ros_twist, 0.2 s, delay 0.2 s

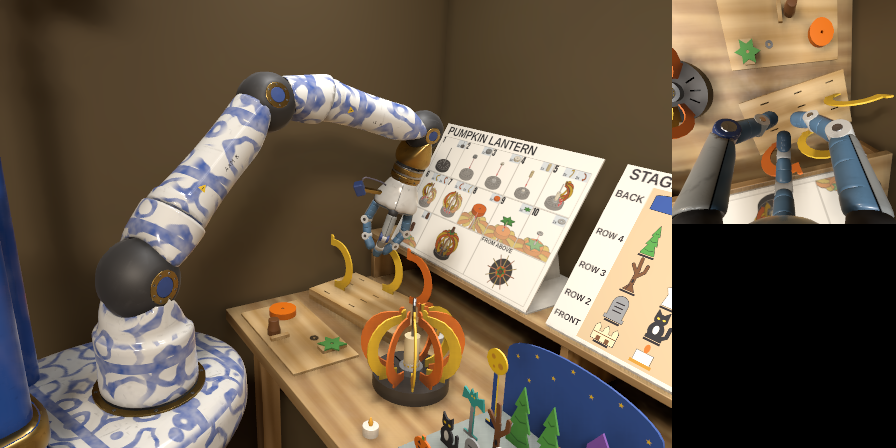R 575 -40 181, -18 25 -95, 84 54 -1, 18, tips 0 -17 147, 14 9 146, -15 8 146. Base. Camera -342 -685 616, 73 60 -33, 64 -77 1

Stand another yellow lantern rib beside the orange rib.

twist: {linear: {x: 0.081, y: 0.199, z: -0.019}, angular: {x: 0.07, y: -0.01, z: -1.27}}
gripper: {position: 0.018}
thumb: {thumb_x: 0.000, thumb_y: 0.000, thumb_z: 0.000}
index: {index_x: 0.000, index_y: 0.000, index_z: 0.000}
middle: {middle_x: 0.000, middle_y: 0.000, middle_z: 0.000}
cmd_vel: {linear: {x: 0.000, y: 0.000}, angular: {z: 0.00}}
